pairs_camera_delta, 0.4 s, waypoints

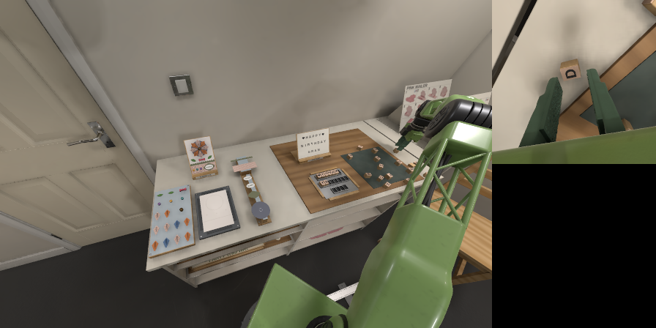R 915 -97 988, -1 69 73, -34 68 -65, 33. Base. Camera 687, 0 -69 -73

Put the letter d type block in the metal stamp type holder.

position x=+4 y=+0 z=+3 rotation rx=+0.3 ry=+0.3 rz=-0.1 | base forward=+0 left=+0 turn_left=+0.0
